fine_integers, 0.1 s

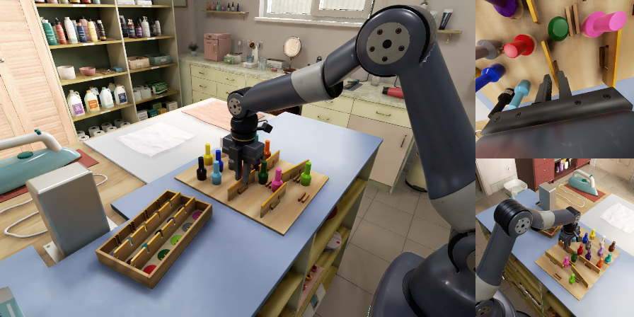R 585 -4 56, -1 1 -100, -100 -4 1, 15. Base. Camera 205 499 492, 53 -68 -51, -78 -63 2
58513,-448,5580,-22665,21735,163,1529,0,0,0

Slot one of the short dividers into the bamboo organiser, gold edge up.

58522,-441,4800,-22667,21732,152,1529,-1,18,3
